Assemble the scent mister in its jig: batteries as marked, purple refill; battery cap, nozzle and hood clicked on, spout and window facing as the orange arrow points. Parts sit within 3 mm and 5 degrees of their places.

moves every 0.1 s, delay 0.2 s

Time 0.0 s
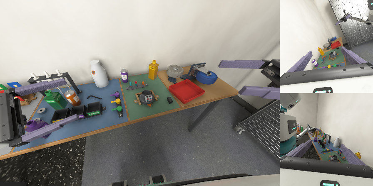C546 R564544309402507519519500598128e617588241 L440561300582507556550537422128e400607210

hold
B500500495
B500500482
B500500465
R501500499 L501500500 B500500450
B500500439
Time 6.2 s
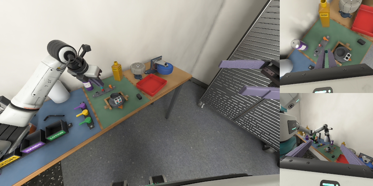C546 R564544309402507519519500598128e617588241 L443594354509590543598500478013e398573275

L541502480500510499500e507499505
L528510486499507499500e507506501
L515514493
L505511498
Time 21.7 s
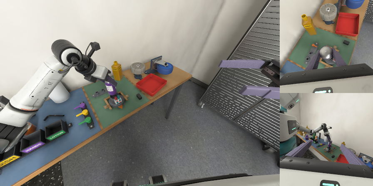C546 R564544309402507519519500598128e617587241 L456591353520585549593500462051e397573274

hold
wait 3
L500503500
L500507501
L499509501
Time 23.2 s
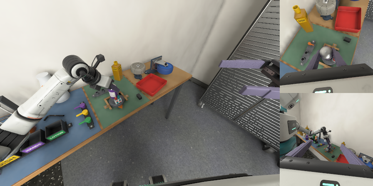C546 R564544309402507519519500598128e617587241 L457601353521585549592500461051e396577271

hold
hold
L500501500500500500521
hold
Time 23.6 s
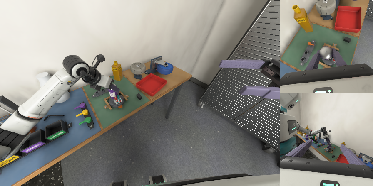C546 R564544309402507519519500598128e617587241 L457601353520585549592500461051e396577271

hold
hold
hold
hold
L500500500
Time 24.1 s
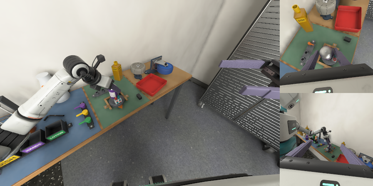C546 R564544309402507519519500598128e617587241 L457601353520585548592500461072e396577271

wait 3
L500492500
L500483500
L501473500
L504467500499502501500
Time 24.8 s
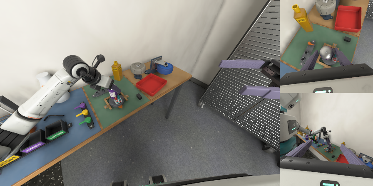C546 R564544309402507519519500598128e617587241 L457599353520585549592500461072e396575272

L514464502498506502500
L526468503496511504490
L534483503495514505500
L537501503495516505500
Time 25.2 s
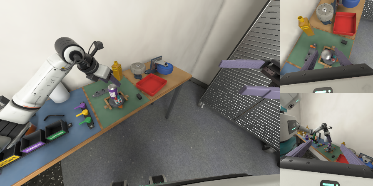C546 R564544309402507519519500598128e617587241 L461585353522586545590501456072e402566281

L536520503496516504500
L535532503497515503500e525508506
L534539503496515502500e526512504
L533540503496515502500
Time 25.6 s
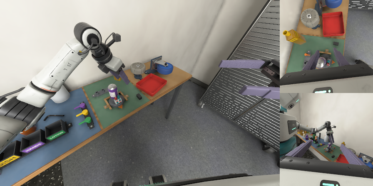C546 R564544309402507519519500598128e617587241 L476588355524591533577503436062e414563287

L531539503497514502500
L528535502498512501500
L520528501498509501500
L511520501499505500500
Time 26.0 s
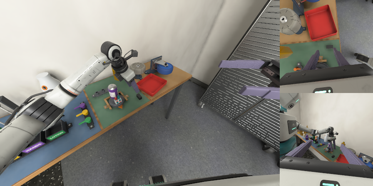C546 R564544309402507519519500598128e617588241 L490605356527594522561501421062e425566289

L504510501500502500500
L501503500
hold
L500500500
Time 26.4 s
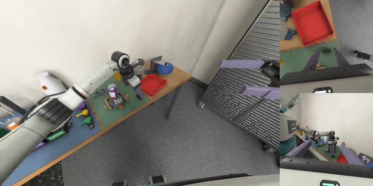C546 R564544309402507519519500598128e617587241 L495613356528594519555500416062e428567289

hold
hold
L500506500
L501512500500501499500
L501515500
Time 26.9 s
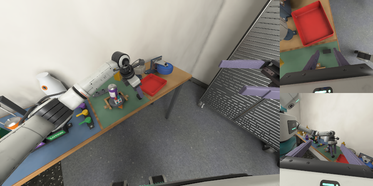C546 R564544309402507519519500598128e617588241 L495613356528594519555500417062e428568289

L501515500500500500465
L501513500
L500510500
L500505500
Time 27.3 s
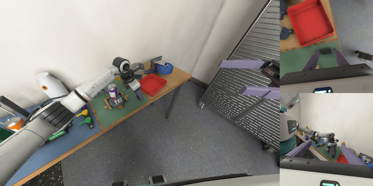C546 R564544309402507519519500598128e617588241 L495620356529594518554500416062e428571287

hold
hold
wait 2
L500492500
L498482500500499500500
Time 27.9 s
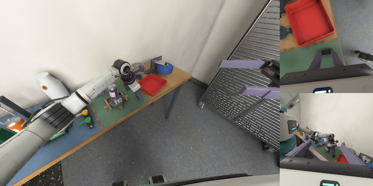C546 R564544309402507519519500598128e617588241 L495621356529594519555500416038e428571287

L493471498500491500500
L487465495500481500500e490496500
L482462494500475500500
L480461494499472500500
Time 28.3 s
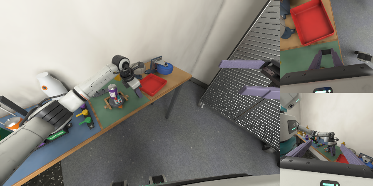C546 R564544309402507519519500598128e617587241 L493612356527594522562500422038e425569288

L479460494499470500500
L479461492499470500500e495481506
L479465492500470501500e489473506
L478471492500470501500e486466506
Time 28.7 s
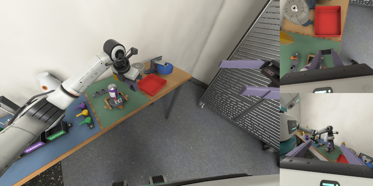C546 R564544309402507519519500598128e617588241 L485595353516594531589499455038e421563289

L478481491499470500500e484467503
L479489491499470500500e486469501
L479497491499470500500e488471500
L479502491499470500500e490475499
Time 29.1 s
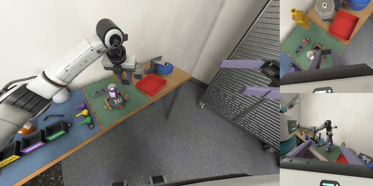C546 R564544309402507519519500598128e617587241 L475584349501594535600500498038e415549291

L478508490500470500500e490478498
Re500501500 L479514490500471500500e491479497
L483526492500476500500e494492498
L489535495500484499500e495508498
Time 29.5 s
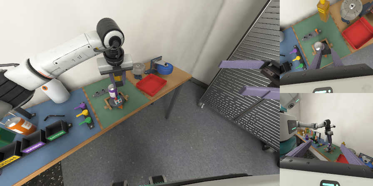C546 R564544309402507519519500598128e617588241 L466586345485594532591500542038e410539290

L494533497500492500500e498515499
L499524499e499512499
L501512500500500500500e500505500
L501504500
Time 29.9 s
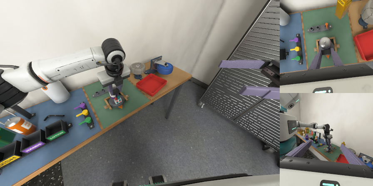C546 R564544309402507519519500598128e617588240 L461599343479594528580500560038e409543289

hold
hold
hold
hold
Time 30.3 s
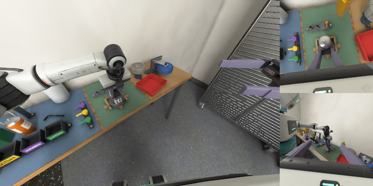C546 R564544309402507519519500598128e617587241 L462600343479594528580500560038e409543289

L500505500
L500510499499499499500
L500513499
L500514500500500500500
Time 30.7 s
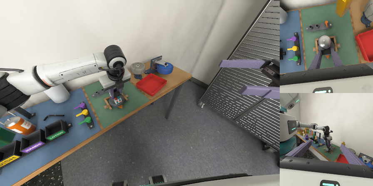C546 R564544309402507519519500598128e617587241 L462602343480594527580500560038e409544289

L500514501
L500513500
L499511500
L499514501
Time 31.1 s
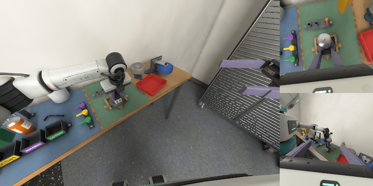C546 R564544309402507519519500598128e617587241 L462607343479594528580500560038e409547289

L499515501
hold
hold
L499508500
L500502500499500500518
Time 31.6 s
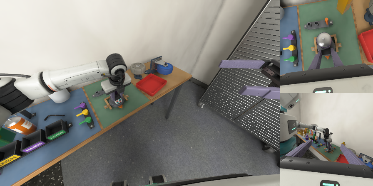C546 R564544309402507519519500598128e617588241 L462607343479594528580500560038e409547290

L500500500
hold
hold
hold
